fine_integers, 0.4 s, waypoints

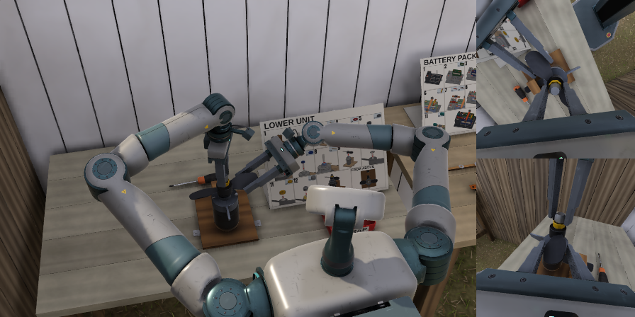R 574 61 1035, -12 90 -42, 99 13 0, 54. L 567 127 1086, 0 0 -100, -90 43 0, 39. Camera -557 356 2287, 69 -17 -70, -27 -96 -3
57436,6113,103455,-14013,-16004,-8881,5365,56654,12709,108610,-16752,26568,9,3896

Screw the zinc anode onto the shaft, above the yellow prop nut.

57421,6118,103438,-14021,-16006,-8879,5363,56678,12601,108675,-27686,14799,-30,3895
